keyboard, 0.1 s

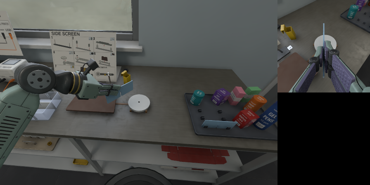R -97 325 357, 60 61 51, 65 0 -76, 2. Base. Head 0 44. Camera 509, 0 69 72, 100 0 0

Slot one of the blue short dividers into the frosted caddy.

> a24 r1 w2 q2 x2
